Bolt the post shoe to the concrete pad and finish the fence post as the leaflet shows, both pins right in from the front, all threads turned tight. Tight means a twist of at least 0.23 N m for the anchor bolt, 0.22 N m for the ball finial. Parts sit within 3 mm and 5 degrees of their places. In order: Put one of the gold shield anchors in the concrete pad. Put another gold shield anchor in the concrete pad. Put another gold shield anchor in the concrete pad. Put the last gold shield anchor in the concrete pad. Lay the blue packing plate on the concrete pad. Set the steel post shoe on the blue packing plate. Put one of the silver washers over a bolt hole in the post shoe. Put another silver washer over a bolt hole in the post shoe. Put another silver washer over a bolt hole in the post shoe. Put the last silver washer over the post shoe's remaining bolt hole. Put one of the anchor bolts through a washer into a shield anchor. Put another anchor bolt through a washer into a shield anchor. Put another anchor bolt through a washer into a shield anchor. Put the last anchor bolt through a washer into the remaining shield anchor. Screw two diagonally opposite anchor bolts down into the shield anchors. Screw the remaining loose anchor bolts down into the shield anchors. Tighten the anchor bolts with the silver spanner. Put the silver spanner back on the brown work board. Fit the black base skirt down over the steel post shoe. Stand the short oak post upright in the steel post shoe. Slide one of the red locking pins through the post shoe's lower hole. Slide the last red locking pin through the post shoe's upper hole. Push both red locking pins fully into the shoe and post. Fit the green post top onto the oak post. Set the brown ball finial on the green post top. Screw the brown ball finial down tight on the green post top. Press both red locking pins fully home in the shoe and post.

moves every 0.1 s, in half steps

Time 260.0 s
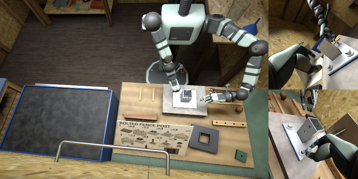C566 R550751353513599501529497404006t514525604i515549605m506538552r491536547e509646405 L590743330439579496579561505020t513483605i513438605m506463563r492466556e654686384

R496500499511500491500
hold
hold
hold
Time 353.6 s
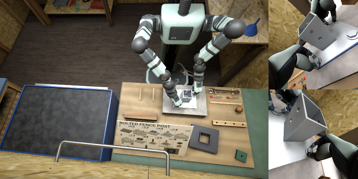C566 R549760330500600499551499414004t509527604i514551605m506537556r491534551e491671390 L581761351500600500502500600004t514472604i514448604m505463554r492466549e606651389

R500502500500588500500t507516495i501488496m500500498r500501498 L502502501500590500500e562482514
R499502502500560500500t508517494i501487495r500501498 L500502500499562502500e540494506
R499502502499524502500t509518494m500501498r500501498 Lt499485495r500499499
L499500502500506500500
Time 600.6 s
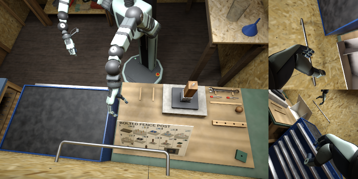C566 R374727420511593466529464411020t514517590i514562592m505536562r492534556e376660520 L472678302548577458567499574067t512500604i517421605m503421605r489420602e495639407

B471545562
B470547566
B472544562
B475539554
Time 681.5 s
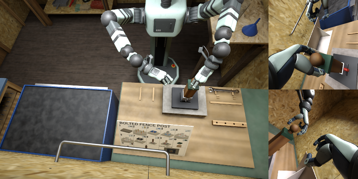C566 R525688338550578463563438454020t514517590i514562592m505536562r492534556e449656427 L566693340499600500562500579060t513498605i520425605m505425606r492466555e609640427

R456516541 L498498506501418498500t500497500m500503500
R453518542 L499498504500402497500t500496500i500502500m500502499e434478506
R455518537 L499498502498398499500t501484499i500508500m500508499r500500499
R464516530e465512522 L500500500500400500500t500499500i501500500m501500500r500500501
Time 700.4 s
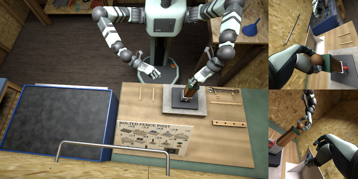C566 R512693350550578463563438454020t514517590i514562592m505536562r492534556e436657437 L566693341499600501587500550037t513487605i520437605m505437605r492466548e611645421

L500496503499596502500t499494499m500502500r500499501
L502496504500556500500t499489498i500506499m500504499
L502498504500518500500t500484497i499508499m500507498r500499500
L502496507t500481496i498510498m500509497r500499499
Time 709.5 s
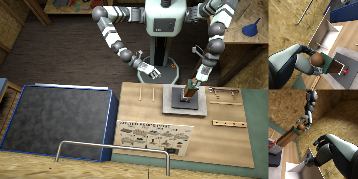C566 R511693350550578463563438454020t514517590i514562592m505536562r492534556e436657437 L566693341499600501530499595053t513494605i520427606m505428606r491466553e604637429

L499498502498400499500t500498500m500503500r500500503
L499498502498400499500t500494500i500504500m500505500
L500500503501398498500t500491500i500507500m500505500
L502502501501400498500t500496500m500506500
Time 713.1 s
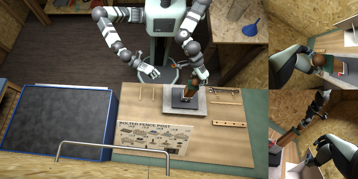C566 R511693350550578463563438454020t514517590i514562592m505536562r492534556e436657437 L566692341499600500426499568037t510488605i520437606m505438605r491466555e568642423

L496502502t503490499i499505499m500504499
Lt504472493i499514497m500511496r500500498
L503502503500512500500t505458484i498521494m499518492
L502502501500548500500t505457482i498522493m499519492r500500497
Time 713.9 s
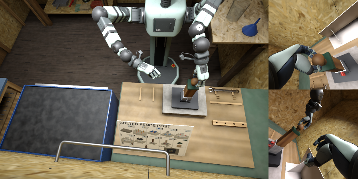C566 R512693350550578463563438454020t514517590i514562592m505536562r492534556e436657437 L566692341499600500484500599033t511484604i522437605m505440605r491466551e592635429

L497502503499608502500t504468489i497519495m499515495r500499498
L497504503500606500500t502475493i498516496m500511496r500499498
L497504503502606501500t498479495i499514497m501508497r500499498
L495504503500608503500t495482496i499513498m501505498r500499498
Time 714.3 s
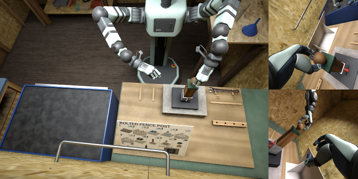C566 R512694349550578463563438454020t514517590i514562592m505536562r492534556e436657437 L567692340499600501559500581029t514482604i519436605m504444604r491465548e608640427

L491504508499610502500t497483496i500517497
L490504512500608500500t502489497r500499499
L493504518501600498500t503496499i500509498
L499506520503560497500t502501500i501502499
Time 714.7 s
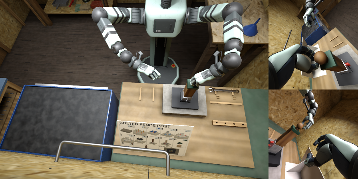C566 R511694349550578463563438454020t514517590i514562592m505536562r492534556e436657437 L565692338498600499597502524018t509473602i518438605m505448603r491464547e608650414

L500506521504518498500t501502500i501499500m500499500r500501501
L503506521503496500500i501498500
L503504521504480498500t501502501m501498501
L501504520504454498500i501500500m501498500
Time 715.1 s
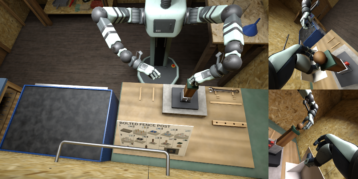C566 R511694349550578463563438454020t514517590i514562592m505536562r492534556e436657438 L565692339498600498599502513024t509476602i518433605m503446603r491465548e608650414

L498504517504432498500t504504502i502500500m502496502r500501508
L500504513504422498500t506486497i501508499m502505499r500501506e509470539
L501504508503428500500t507470489i499516497m501514495r500500502
L500506506503456500500t509460480i498521495m500522490r500500498
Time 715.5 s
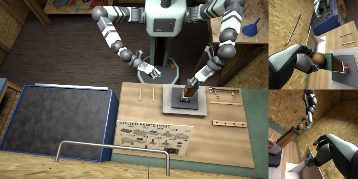C566 R512693350550578463563438454020t514517590i514562592m505536562r492534556e436657437 L566692341499600499577502564027t506477603i520435605m505440605r491466553e611643424

Lt511463482m499523490
Lt513466483r500500498
Lt513469486i498519496m501520491r500500498
Lt511484494i499516497m503507498r500500498
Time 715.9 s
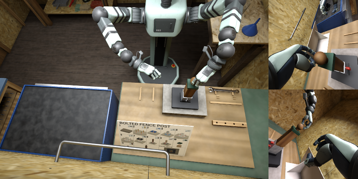C566 R512694349550578463563438454020t514517590i514562592m505536562r492534556e436657437 L567691340498600499572502569003t505462598i519437605m502454600r491466550e611642425

L492508512504510498500t509493498i499512498m503501501r500499498
L491508511504544498500t509498501i499508499m502499502r500499498
L488510514504576498500t507502502i499506499m501497502r500499498
L490510515501590498500t506504503i500505500m501495503
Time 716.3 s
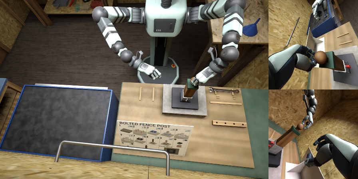C566 R512694349550578463563438454020t514517590i514562592m505536562r492534556e436657437 L567691339498600499589502545006t507464601i518436605m505455601r491465548e611646420

L490510518501586498500t506505502i501505499m500494503r500499499
L493512518504552498500t505505502i502505500m500493504r500500501
L494510519505520497500t504504501m501491504r500500502
L497510521t503503501i502505500r500501503
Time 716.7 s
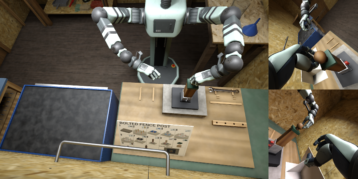C566 R511694349550578463563438454020t514517590i514562592m505536562r492534556e436657438 L566691338498600499600502508012t509470603i518434605m504457600r491464548e607652412

Lt503503501i501505500m501490505r500501503
Lr500501503
Lt502501501i501504500m501493504r500500501
L497512521t500499500i500501500m500498501r500500499
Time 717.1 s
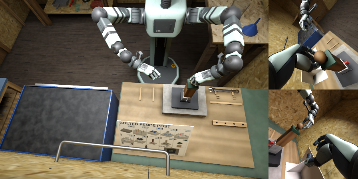C566 R511694349550578463563438454020t514517590i514562592m505536562r492534556e436656438 L566691338498600498600502507017t511474604i519433606m504457600r491465551e607652412

L497516521504494498500t499498499i499500500m500499500
L497514521506460500500t499499499i500499500
L499512520507426498500t500499499m500498502
L499512520507410498500t501500500i500499500m500497502
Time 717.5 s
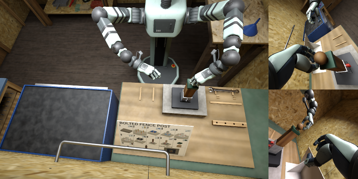C566 R512694349550578463563438454020t514517590i514562592m505536562r492534556e436656438 L566692339499600499590502544019t507475603i519432606m504455599r491466550e610647418

L499512520506416500500t505502502i501502500m501489507r500501505
L498514517504452498500i501505500
L497516513504484498500t506501501i501509500
hold
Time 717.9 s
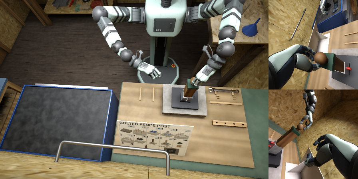C566 R512693350550578463563438454020t514517590i514562592m505536562r492534556e436657437 L567691340498600497572503569023t510478605i520436606m504448602r491467555e611641425

Lt503489498i500504499m501498502
Lt504477493i499510498m501504500r500499498
L492516512507504498500t505469487i498514496m501508497r500500497
L491516511507518498500t505472489i499513497m501507498
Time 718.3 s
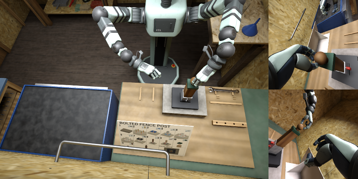C566 R512693350550578463563438454020t514517590i514562592m505536562r492534556e436657437 L567691340498600498574502567014t507469602i520437605m504448603r491466553e611642425

L491518511504532498500t507478491i499512497r500500498
L491516513504536498500t509485495i499510498m500505500r500500498
L493514518504538498500t509494499i499508499m500502501r500500498
L494514519504540498500t508500501i500505500m500499502r500500498
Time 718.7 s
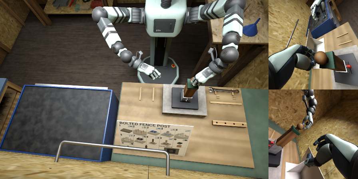C566 R512694349550578463563438454020t514517590i514562592m505536562r492534556e436657437 L566691339498600497589503546004t506461600i518438605m504452602r491466550e611645421

L493514518507540498500t507503502i501504500m501497502r500499498
L493516518505540497500t507505503i501504500m501495503r500499498
L493516520505540497500t506505503i502503500
L493514520505540497500t506505502m501493503r500499500
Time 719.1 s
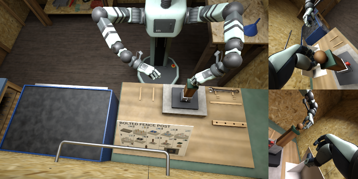C566 R511694349550578463563438454020t514517590i514562592m505536562r492534556e436657437 L566691338498600498598502520009t508466602i518435606m504454601r491465548e609649416

L494514522505536497500t505505502i502504500r500500502
L496514523505524497500m501491504
Lt504503501r500501503
L496512523t504501500
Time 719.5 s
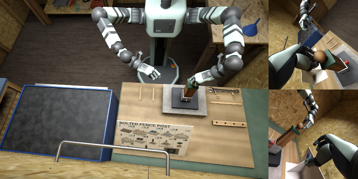C566 R511694349550578463563438454020t514517590i514562592m505536562r492534556e436656438 L566692338499600498600502508014t509471603i519432606m504455600r491466551e607652412

Lt504496499i501509499m501492504r500500501
Lt504492498i500511499m501493504r500499498
Lt505488496i500513498m501495503
Lt505488496
Lr500499498
Lt503493498i500509499m500497502r500500499
Lt501498500i500502500m500499501
Lt500501500i500499500m500499500r500501501
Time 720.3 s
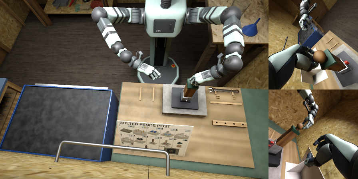C566 R511694349550578463563438454020t514517590i514562592m505536562r492534556e436656438 L566692338499600498600502507013t508470603i518432606m504456600r491465549e607652412

Lr500500501
Lt501501500i500499500m500498501
Lt501501500m500497501
Lt502504500i500497500m500495502
Lt503512501i501493500m501484505r500501502
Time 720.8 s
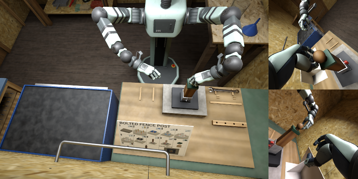C566 R511694349550578463563438454020t514517590i514562592m505536562r492534556e436656438 L566692338499600499600501507018t507472603i519429605m503455598r491465550e607652412

Lt505520501i501489500m501474507r500501504
Lt504520501i501490500m502467507r500501504
L490508521504502498500i501493500m503461506r500500503
L486510519i500498499m504458503r500500502
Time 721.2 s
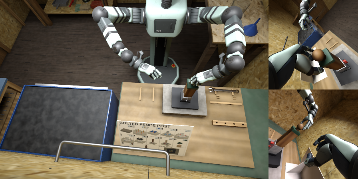C566 R513694349550578463564438454020t514517590i514562592m505536562r492534556e436656437 L568692339498600498600502508049t512493604i520416606m503446600r491466554e608652412

Lt500502500i500501500m505456502
Li500502500m506457500
L492500506501492498500i500502500m502499500
L503500500502458501500i500503500m498519503
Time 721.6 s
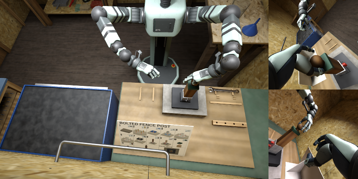C566 R510693350550578462563437454020t514517590i514562592m505536562r492534556e436657438 L565693341500600500600500507073t513495604i520418605m508402602r491466555e607652413

L508502499502424501500i500503500m497521503
L506500502500412500500i500503500m498513501e514460551
L502496504498418499500
L499496504498452499500i500503500
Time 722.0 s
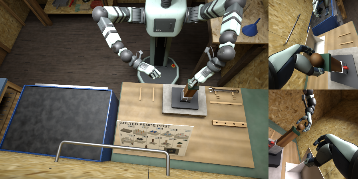C566 R512693350550578463563438454020t514517590i514562592m505536562r492534556e436657437 L566693341499600501577501564059t513495604i520422605m505425605r491466555e611643424

L499498502500486500500
L501500498500498500500i500503500
Lt500498500i500501500m500502500
Lt500494500i500504500m500506500
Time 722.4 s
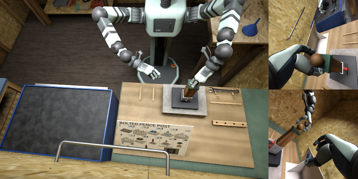C566 R511694349550578463563438454020t514517590i514562592m505536562r492534556e436657437 L566693340499600500572501569057t513495604i520425605m505426605r491466555e611642424

Lt500491500i500507500m500509500
L499498504t500489500i500510500m500510500
Lt500489500i500511500m500510500
Lt500493500i500511500m500499500
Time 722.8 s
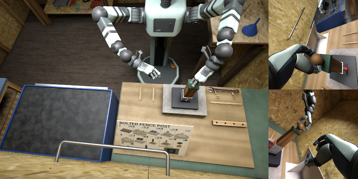C566 R511693350550578463563438454020t514517590i514562592m505536562r492534556e436657437 L566693341499600500572501569038t512486605i520434606m505436606r491466555e611642424

Lt501493499i500503500m500504499
Lt502476494i499510498m500512496r500500498
Lt504464486i498517495m500519493
Lt503471491i498515497m500515495r500500498
L500498503500504500500t503469489i498517496m500518494r500500498
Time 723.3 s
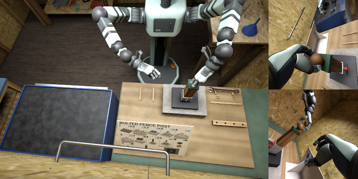C566 R511693350550578463563438454020t514517590i514562592m505536562r492534556e436657437 L566693341499600500572501569035t513483604i520435605m505436605r491466553e611642424

L499498504500516500500t503469489i498518496r500500498
L500498503500530500500t503468488r500500498
L500500503500536500500t502465486i498520495m499519493r500500498
L500500503500538500500t501462484i498522495m499520493r500500498
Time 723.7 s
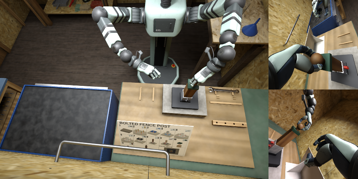C566 R511693349550578463563438454020t514517590i514562592m505536562r492534556e436657437 L566693341499600501584500555035t517484604i519435605m504438605r491466551e611644422

L499498504500538500500t499459482i498524494m500521492r500499498
L498498506500538500500i499524493r500499498
L498498506500538500500t494460481r500499498
L499498507500538500500
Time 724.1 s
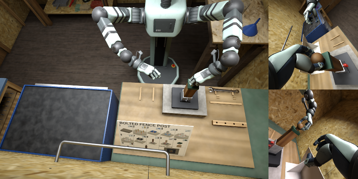C566 R511694349550578463563438454020t514517590i514562592m505536562r492534556e436657437 L566693340499600501595500530033t522483604i519435605m503439605r491465548e609648417

L499498507500540500500t492460481r500499499
L499498507500536500500
L501498508500522500500t490460481
Lt488461481
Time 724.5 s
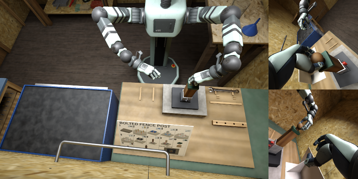C566 R511694349550578463563438454020t514517590i514562592m505536562r492534556e436657437 L566693340500600500600500509033t523482604i519434605m503440605r491464547e607652412

hold
hold
Lt501464483i498525493m501517493
Lt517470486i497525493m500519492
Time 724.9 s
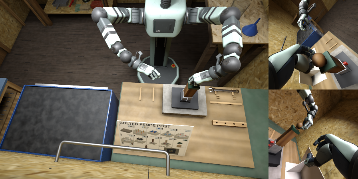C566 R511694349550578463563438454020t514517590i514562592m505536562r492534556e436657437 L564694339499600500600501507000t502454592i520443604m504449602r491464547e607652412

Lt512492500i498518495m500513496
Lt510500504i499513497m500511497r500500499
L511500509t508507507i500511497m500509497
L502498507t507514508i500507498m499506498
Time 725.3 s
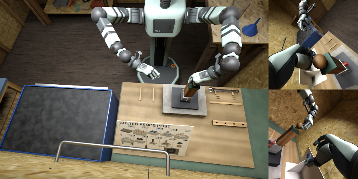C566 R511694349550578463563438454020t514517590i514562592m505536562r492534556e436657438 L564693339500600500600500506000t506451594i520445605m506449605r491464546e607652412

L493494505t507516509i500505499m499504499
L495484503t507517508i499503500m499502499
L502476504500494500500t505512506i500502500m500503499r500500501
L506478505500480500500t505518506i500495501m500495500r500501503
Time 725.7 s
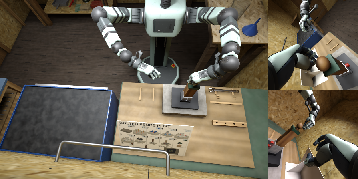C566 R511694349550578463563438454020t514517590i514562592m505536562r492534556e436657437 L562690339500600500600500507000t508459599i519450605m505451605r491464546e604653411

L509484508500468500500t504528506i501483501m501483501r500501505
L510490506502464501500t503534505i500477501m500477501r500502507
L512496505502462501500t504533503m500481500r500502506
L512502505501462498500t505532500i500491499r500501504
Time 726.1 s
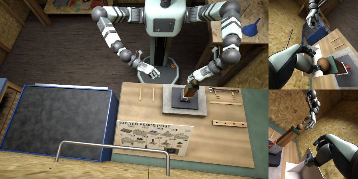C566 R511693350550578463563438454020t514517590i514562592m505536562r492534556e436657437 L563687340499600501595500532047t511488605i520428606m505429606r491466554e607647416

L509494505500462500500t502511499
L506490505500462500500t500501500
L503490505500464500500t499496501
L503490505498464499500
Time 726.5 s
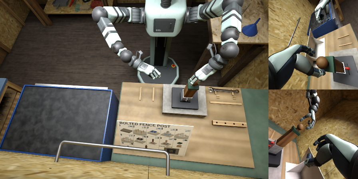C566 R511693350550578463563438454020t514517590i514562592m505536562r492534556e436657437 L565686340499600501582500557060t513498605i520425605m505425605r491466555e608643423

L505492504498464499500t500498500
L505494504500470500500
L505494504500478500500e497496503
L503496503500488500500
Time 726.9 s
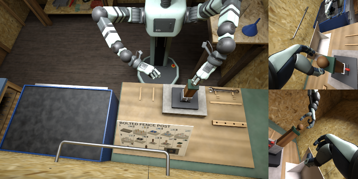C566 R511693350550578463563438454020t514517590i514562592m505536562r492534556e436657437 L566684341499600501567500574058t513496605i520425605m505425605r491466555e608640426

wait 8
L500500503
hold
L502500504
hold
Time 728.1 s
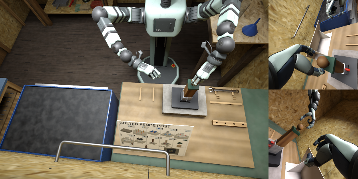C566 R511693350550578463563438454020t514517590i514562592m505536562r492534556e436657437 L566685341499600501566500575058t513496605i520425605m505425605r491466555e608640426

hold
L500500503
L500510503
L499522504
L497528503
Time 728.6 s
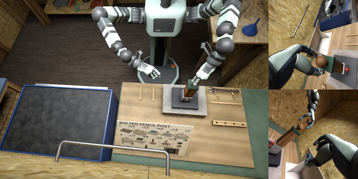C566 R511693350550578463563438454020t514517590i514562592m505536562r492534556e436657437 L565687341499600501566500575058t513496605i520425605m505425605r491466555e609640426

L499528502
L500526503498500499500
L500522503
L500512503
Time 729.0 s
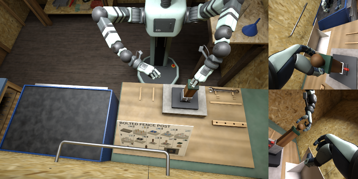C566 R511694350550578463563438454020t514517590i514562592m505536562r492534556e436657437 L565693341500600500566500575058t513496605i520425605m505425605r491466555e610641425

L500504503
L500500503
Lt500497500i500505500m500503500
Lt500493500i500508500m500507500
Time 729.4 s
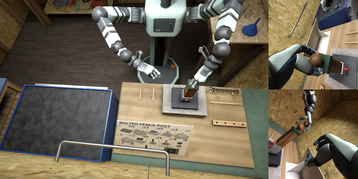C566 R511693350550578463563438454020t514517590i514562592m505536562r492534556e436657437 L565694341500600500566500575057t513496605i520426605m505426605r491466555e610641425

Lt500490500i500510500m500510500
Lt500489500i500511500m500511500
Lt500489500i500505500
Lt500502500i500499500m500502500
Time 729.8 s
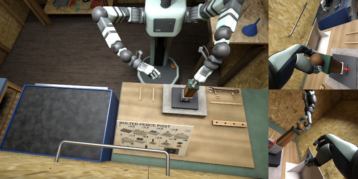C566 R511693350550578463563438454020t514517590i514562592m505536562r492534556e436657437 L565694341500600500566500575038t513487605i521436605m505436606r491466555e610641425

Lt500493499i499504500m500504499r500500499
Lt501484497i499509499m500508498r500500498
Lt502477494i499512497m500511496r500500497
Li499511498
Lt502476494i498513497m500513496r500500498
Lt502477494r500500498
L500498503500506500500r500500498
